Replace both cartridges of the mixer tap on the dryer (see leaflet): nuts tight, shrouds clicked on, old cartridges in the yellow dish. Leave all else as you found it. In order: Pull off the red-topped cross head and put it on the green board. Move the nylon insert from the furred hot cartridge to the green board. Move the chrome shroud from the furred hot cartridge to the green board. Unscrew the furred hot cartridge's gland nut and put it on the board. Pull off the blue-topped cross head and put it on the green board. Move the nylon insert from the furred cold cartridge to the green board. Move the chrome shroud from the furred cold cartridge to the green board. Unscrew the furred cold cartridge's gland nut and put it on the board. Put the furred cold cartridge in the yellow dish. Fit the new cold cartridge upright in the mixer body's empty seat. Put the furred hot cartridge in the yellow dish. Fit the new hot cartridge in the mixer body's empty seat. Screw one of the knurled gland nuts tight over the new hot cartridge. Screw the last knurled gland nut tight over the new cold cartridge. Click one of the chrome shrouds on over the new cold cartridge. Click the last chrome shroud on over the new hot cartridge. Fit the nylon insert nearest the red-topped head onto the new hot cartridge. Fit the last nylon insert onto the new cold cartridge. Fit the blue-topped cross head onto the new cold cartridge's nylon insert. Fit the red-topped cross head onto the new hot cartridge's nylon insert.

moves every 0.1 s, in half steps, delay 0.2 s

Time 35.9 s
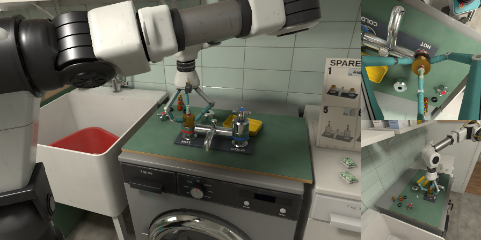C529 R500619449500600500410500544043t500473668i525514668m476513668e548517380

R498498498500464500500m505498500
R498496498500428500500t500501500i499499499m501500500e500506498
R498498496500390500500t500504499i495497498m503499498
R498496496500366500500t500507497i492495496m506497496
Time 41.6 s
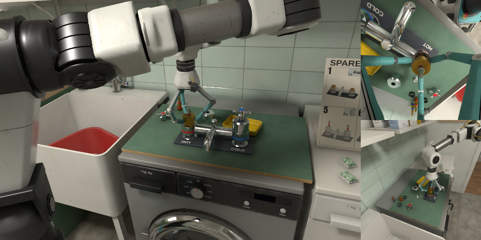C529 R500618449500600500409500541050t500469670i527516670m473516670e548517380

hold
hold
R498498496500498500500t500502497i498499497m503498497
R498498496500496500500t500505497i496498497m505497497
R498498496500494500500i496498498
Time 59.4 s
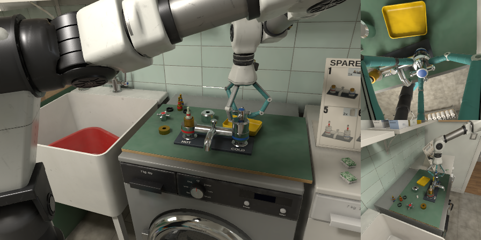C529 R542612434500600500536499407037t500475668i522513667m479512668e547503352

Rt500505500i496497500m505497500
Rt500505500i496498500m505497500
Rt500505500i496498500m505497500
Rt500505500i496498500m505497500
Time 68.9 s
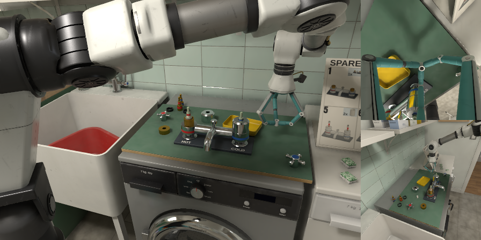C529 R576628443499600500486499401010t500491667i511507667m490506667e549515368

R500528498
R496510498500502498500
hold
hold
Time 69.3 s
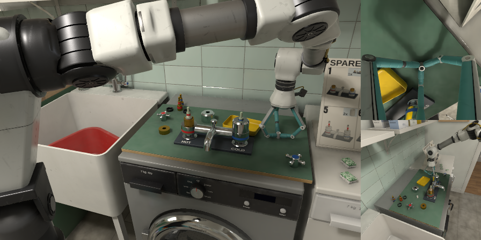C529 R578638443499600500486500401009t500491667i511507667m490506667e549517371

hold
Rt500502499i497498498m504498498
R496496498t500501500i499499500m501499500
Rt500499500i501500500m499500500
Rt500499500i501501500m499501500
Rt500498500i501501500m498501500
R498492498t500497500i502501500m498501500
R498474498t500493500i505503500m495503500
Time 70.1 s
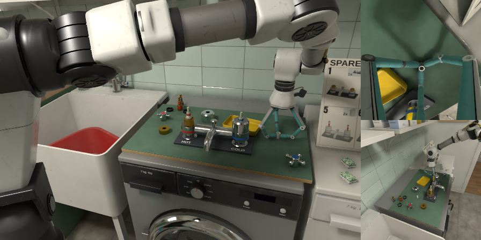C529 R577638443500600500485500401013t500489667i512507667m489507667e549517371

R496452498500498500500t500488500i510505500m491505500
R484422495500496500500t500484500i513507503m487507500e500484472
R470402492500492500500t500484513i515508519m485508515
R453390487500490500500t500491516i508505518m492505516
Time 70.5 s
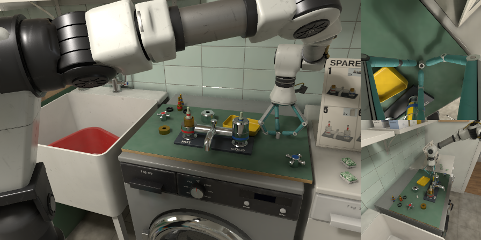C529 R577631443500600500486500401035t500476667i522512668m480512667e549515368

R435392480500486500500i505503513m493504515
R417400477500484502500t500496507i501501503
R405412474500484502500t500496504
R397426474498486502500e490474459
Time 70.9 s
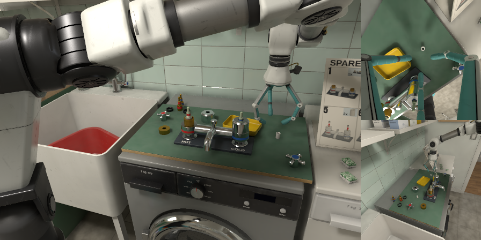C529 R567612440501600500494501400059t500466684i532518686m468518685e548506358

R395440474498488500500
R405458476500490502500
R421476479500494502500
R447502485500496502500
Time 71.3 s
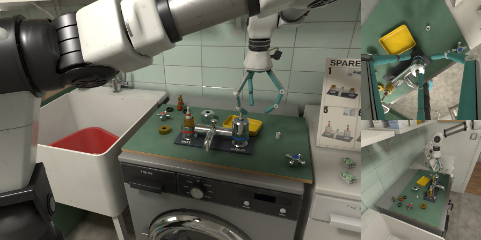C529 R549601436501600500502500400062t500463686i532519686m468519686e546500350

R470524492
R486548497
R494564500
R498568498
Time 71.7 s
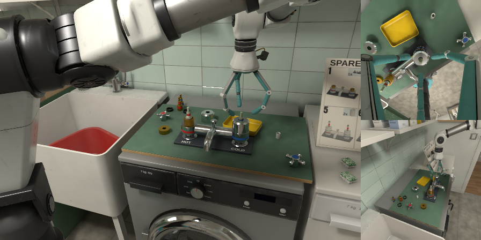C529 R542604434500600500504500400062t500463686i532519686m468519686e545500350

R498562498
R498538498
R498516500
hold
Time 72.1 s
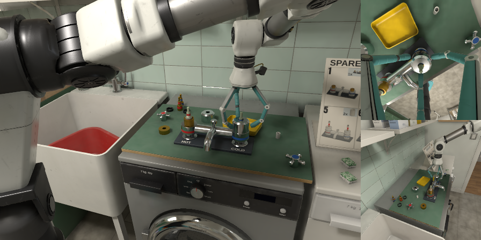C529 R542615434500600500504500400062t500463686i532519686m468519686e547502353

hold
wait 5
R496500500t500505487i496498487m505498487
R496502500
Rt500504487i496498487m504498487
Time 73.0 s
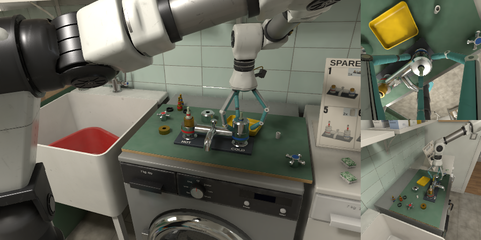C529 R542616434500600500504500400062t500463686i532519686m468518686e547502354

Rt500504492i501500501m499500501
Rt500505495
hold
R496494498t500504499i492496495m507496495
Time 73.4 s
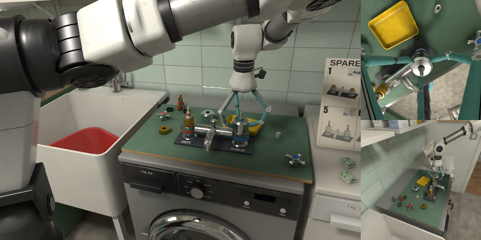C529 R542617434500600500504500400052t500470669i529517674m471517674e547502354

R496490498t500512494i480489488m519489488
R496486498t500521489i471483482m529483482
R498484498t500523487i470483482m529484483
R498488498t500522489i471483484
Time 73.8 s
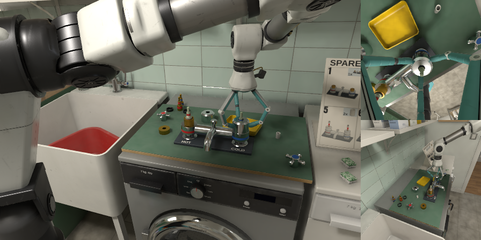C529 R542616434500600500504500400047t500472668i527516673m474515673e547502354

R498492500t500520490m528483484
R498492498
R498490498e502510500
hold
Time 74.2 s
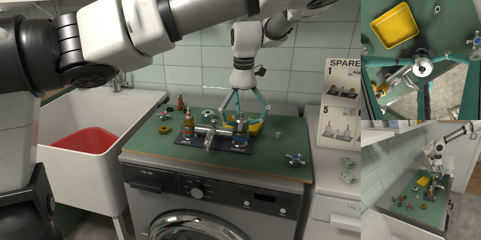C529 R542614434500600500504500400046t500474666i527516673m474516673e546502353

R498492500
R498490500
R498488500
R496490498
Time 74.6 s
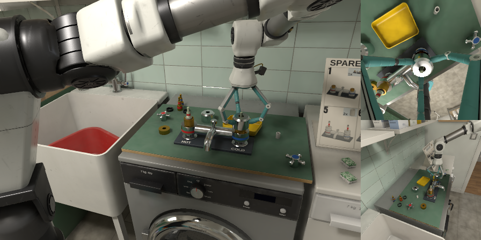C529 R542613434500600500504500400046t500474666i527516673m474516673e546502353

hold
hold
hold
R498478500
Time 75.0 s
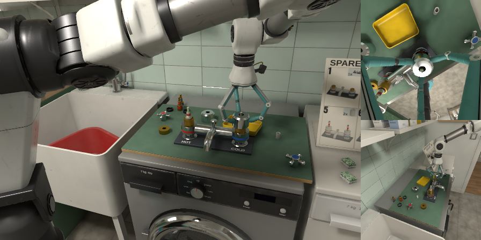C529 R542612434500600500504500400046t500474666i527516673m474516673e546502352

R498458500
R498436498
R500430498
R508436502498500500500
R519452511
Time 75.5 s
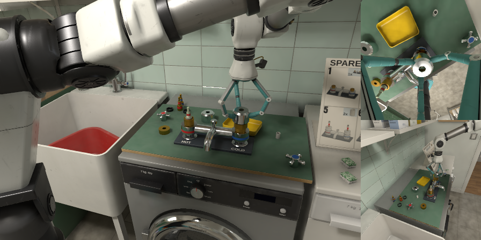C529 R542605434500600500504500400046t500474666i527516673m474516673e545499349

R542472527498502500500e509516521
R566488540500504500500t500520490i471482484m527482485e514530537
R587506549500506500500
R599520556500508500500
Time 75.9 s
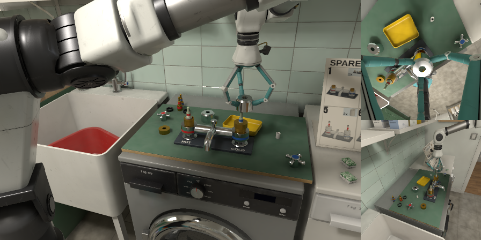C529 R547597437500600500503500400046t500474666i527516673m474516673e546500352

R605534559500510498500
R605542559500510498500
R599554556502510498500
R593564552502510498500
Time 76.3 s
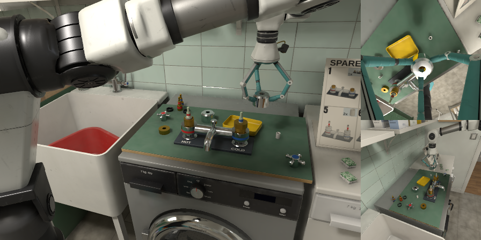C529 R565602447499600499498499400046t500474666i527516673m474516673e548507364

R585578547502510496500
R576588541500508496500
R556594532500506496500
R537594520502504496500
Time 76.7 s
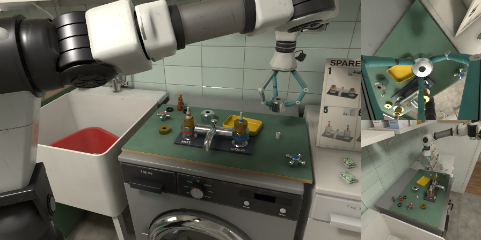C529 R582614457499600499492499400046t500474666i527516673m474516673e548518378

R517578509502504496500
R506556502
R500528498
hold
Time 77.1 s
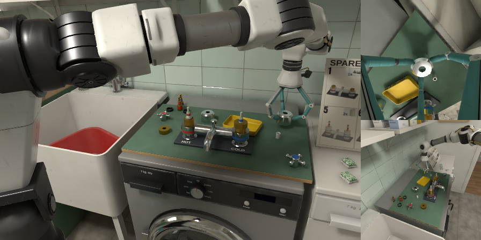C529 R588630461500600499489499401046t500474666i527516673m474516673e547526386

hold
hold
hold
hold
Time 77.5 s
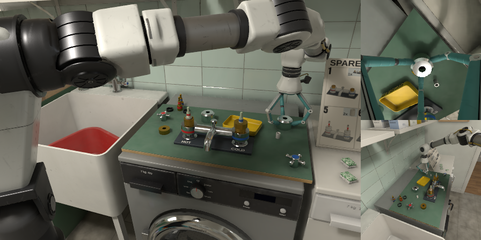C529 R589633461500600500489500401046t500474666i527516673m474516673e547526387

R496498496
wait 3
R498496498t500516492i478486489m521486490
Rt500506498i492495498m508495498
Rt500499500i500500502m500500502
R496496496t500499500i501500505m499500505
Rt500498501i501500507m499500507
Rt500498503i501501508m499501508
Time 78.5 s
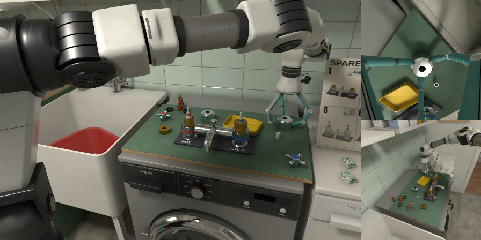C529 R589633461500600500489500401049t500472666i528517675m473516674e547526387

R498494498t500494516i501501514m499501514
R498488498t500493519i504502513m496503512
R498470498i503501505m497501504
R496450496500504500500t500498505i500500495m499500496
